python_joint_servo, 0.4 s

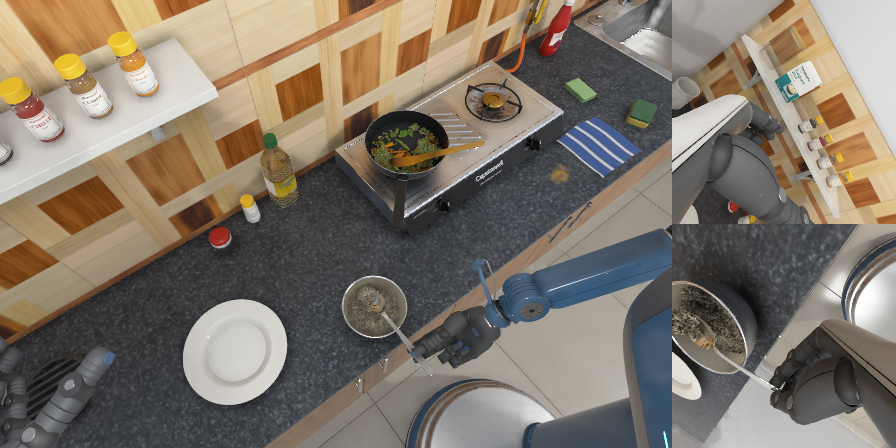R joints -41 20 -14 110 34 -19 137, 372 -160 84, 78 62 -8, 2 -15 -99, 0, tips 22 57 176, 33 75 179, 9 74 177, -14 62 79, -31 60 72. L joints 34 20 -12 99 73 -54 65, 829 68 676, 2 -100 1, -98 -2 19, 136, tips 21 15 175, 30 -148 177, 6 -149 178, -18 -150 173, -40 -147 146. Torso joints 742. Camera 471 118 1123, 13 -50 -86, -98 -17 -5
right.servo_j([-0.714, 0.355, -0.236, 1.923, 0.588, -0.338, 2.385])
right.gripper.move(0.000)
right.move_thumb(0.022, 0.057, 0.176)
right.move_index(0.033, 0.075, 0.179)
right.move_middle(0.009, 0.074, 0.177)
right.move_ring(-0.014, 0.062, 0.079)
right.move_little(-0.031, 0.060, 0.072)
left.servo_j([0.591, 0.346, -0.207, 1.735, 1.280, -0.947, 1.140])
left.gripper.move(0.136)
left.move_thumb(0.021, 0.015, 0.175)
left.move_index(0.030, -0.148, 0.177)
left.move_middle(0.006, -0.149, 0.178)
left.move_ring(-0.018, -0.150, 0.173)
left.move_little(-0.040, -0.147, 0.146)
torso.move(0.742)

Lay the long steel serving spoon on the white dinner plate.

right.servo_j([-0.717, 0.489, -0.297, 1.913, 0.602, -0.221, 2.303])
right.move_thumb(0.024, 0.081, 0.167)
right.move_index(0.029, 0.057, 0.171)
right.move_middle(0.009, 0.068, 0.175)
